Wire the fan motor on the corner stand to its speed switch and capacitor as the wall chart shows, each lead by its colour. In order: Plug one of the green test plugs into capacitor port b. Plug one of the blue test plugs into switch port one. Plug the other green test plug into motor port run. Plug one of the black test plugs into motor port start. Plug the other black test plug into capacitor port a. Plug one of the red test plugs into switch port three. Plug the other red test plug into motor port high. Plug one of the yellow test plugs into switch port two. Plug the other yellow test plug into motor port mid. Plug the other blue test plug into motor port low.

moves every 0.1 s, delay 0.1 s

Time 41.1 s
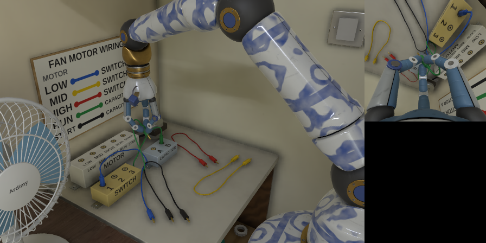C526 R468599455497600502416496555010t500483647i511498643m489499643e524516397

R455501542520500532500
R460503537518501529500
R472509528514501522500
R481517519510501515500
R490523510505500508500
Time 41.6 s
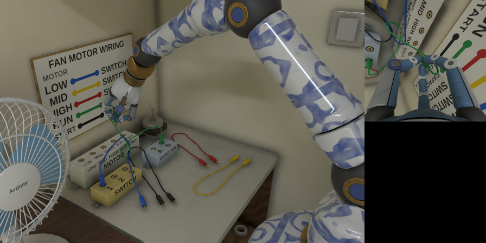C526 R446601475453582531432443546010t500483647i511498643m489499643e528515401

R496525503502500504500
R499521500
R500514500
R500508499
hold
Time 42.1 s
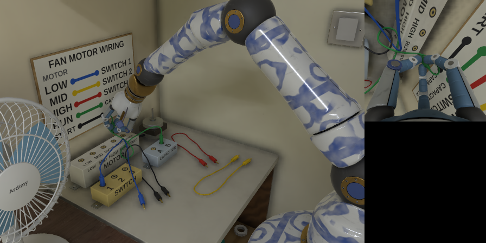C526 R444610476449579534435438544010t500483647i511498643m489499643e527519407

hold
hold
R500501500
R500503500
R500504500
R499505500
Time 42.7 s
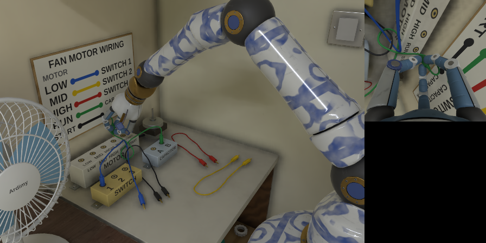C526 R444611476448579534435438544010t500483647i511498643m489499643e527520407

R499506500
R499506500
R500504500
R500503501
R499502502
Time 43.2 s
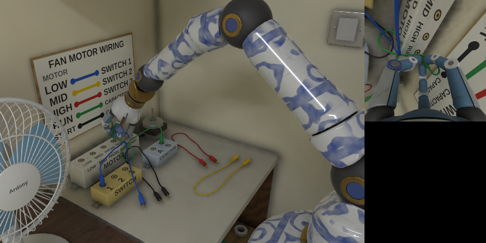C526 R444614476448579534435438544010t500483647i511498643m489499643e527521408

R499502503
R499502502
R500504501
R500505500
R500505499
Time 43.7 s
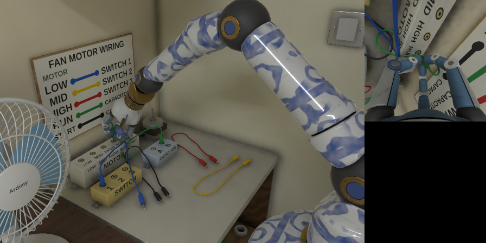C526 R444616477448579534435438544010t500483647i511498643m489499643e526523409

R500503499
R500502500
hold
hold
hold
R500503500
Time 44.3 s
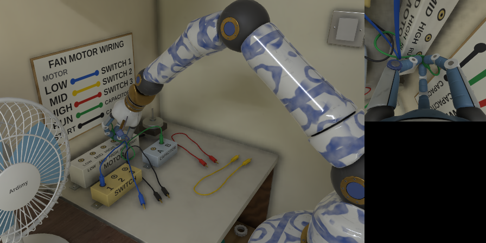C526 R444617477448579534435438544010t500483647i511498643m489499643e526523410

R501506500
R501507500
R501507499
R501509500
R501510500
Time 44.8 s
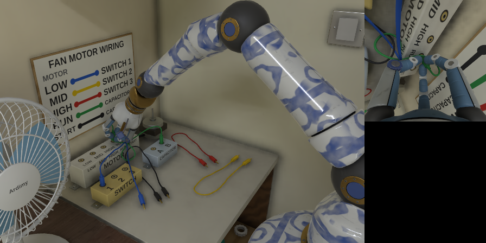C526 R444619477448578534435438544009t500484646i511499643m489500643e526524410

R501509500t500498500
R501507501t500496501
R500508501t500496501
R499508500t500497501
R499508499
R500509499
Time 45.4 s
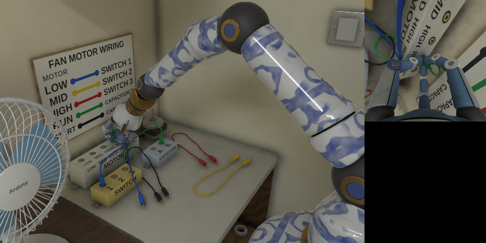C526 R444620477448578534435438544008t500485645i511500643m489502643e526525411

hold
R501509500
hold
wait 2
R500506500t500492502i508509504m492509504
R500503500t500490503i511511505m490511505
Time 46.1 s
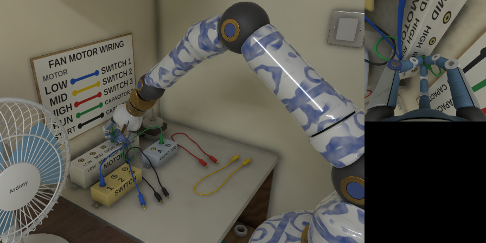C526 R444620477448578534435438544008t500486645i511500643m490502643e526525411

R500501500t500489503i512513504m489512504
R500499500t500487504i506509502m493506502
R502498499t500487504i500502500m499500500
R505495497t500488504i497498499m502497499
R507488495t500489503
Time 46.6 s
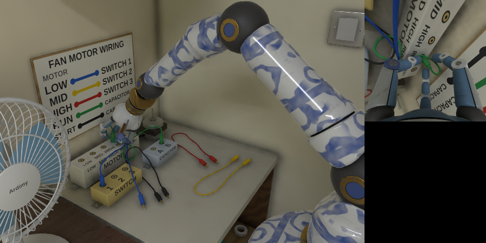C526 R444619477448579534435438544030t500482645i521514647m479513647e526524411

R508481494t500491503
R508473495t500496501i499499500
R508468495499500499500t500505499
R508469493495501497500t500508498
R511474489490502494500
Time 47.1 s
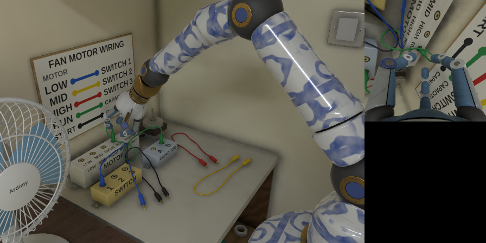C526 R448608474449579533435439545032t500472648i518511647m481511647e531516405

R518483481480504489500
R526490473471507483500
R533497467465509478500
R536500464464510475500
R537504463464511472500
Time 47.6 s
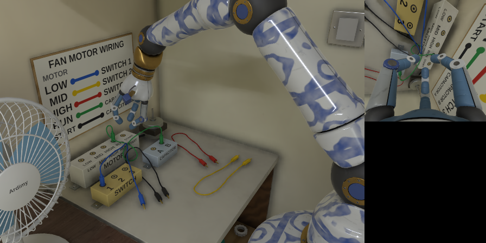C526 R460600462471596502431478568027t500478647i518511647m481511646e530515403

R537509462464511470500
R535520463466510469500
R534529465468508470500
R527536472475506476500
R519539480483504482500
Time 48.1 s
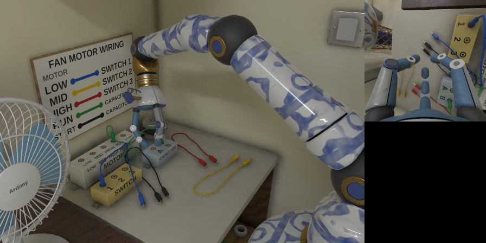C526 R480606440514583446454554570027t500478647i518511647m481511646e521533414

R510539489491502490500
R504539496496501496500
R502535499
R501529500e493518502
R500519500
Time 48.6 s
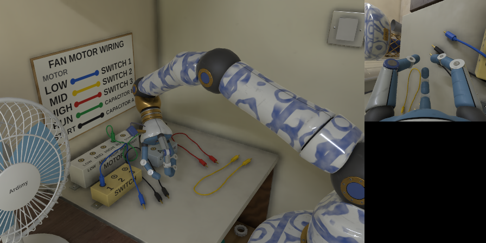C526 R485626435525569432467572561027t500478647i518511647m481511646e517549420

R499511500
R500504500
hold
hold
R500501500t500503500i498499500m502499500
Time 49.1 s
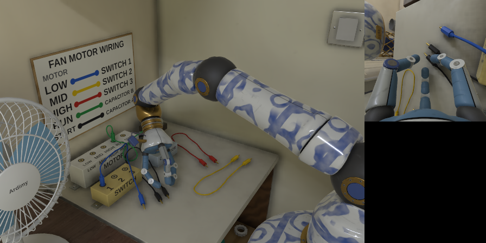C526 R485632435525570433467572562027t500478647i518511647m481511646e515553419

R499503500t500504498i495497498m505497498
R499504499t500513494i484491491m516491492
R499504499t500501499i498499499m502499499
R500506500t500507498i491495496m508495496
R500508500t500494504i507504505m493504505
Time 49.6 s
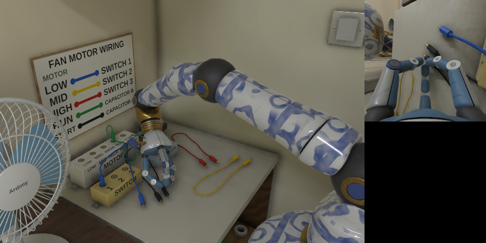C526 R485634434525570433467572562009t500486644i510506643m490506643e515554420

R500507500t500501500i498499500m503498500
R500506500t500495502i508505504m494504503
R500504500t500497501m496503502
R500503500i506505503m494505503
hold
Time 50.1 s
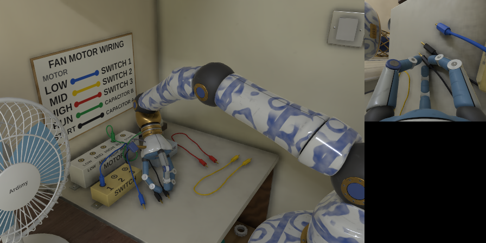C526 R485637434525570433467571562017t500483646i515508646m487507645e515556420

Ri501501500m496504502
Rm495505502
hold
Ri501502501m494506503
hold
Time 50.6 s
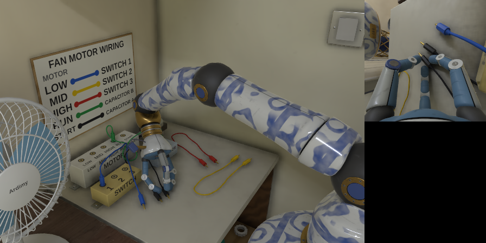C526 R485637434525570433467571562018t500482646i516508646m486507645e515556420

R501502500m494507503
R501503500m493507503
Rm493508503
Rm492509504
hold
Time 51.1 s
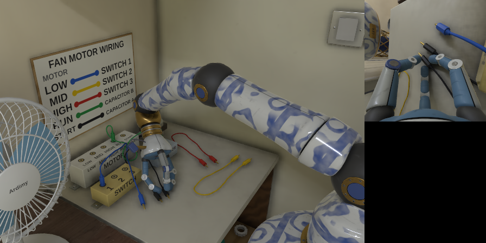C526 R485637435525570433467571562018t500482646i516508646m486506645e515556420

Ri501503501m492510504
Rt500501500i498500501m494508504
Ri480489489m521490487
hold
R500502499499499500500i484492491m519491488
Ri484499493m515497492
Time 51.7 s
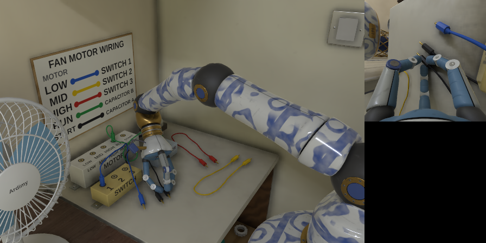C526 R485638435525570433467571562011t500483646i512502644m490501643e515557420

R500499500500500500500m514499493
Rt500501500m514500493
hold
R500500500i484498492m513500494
Ri484497492
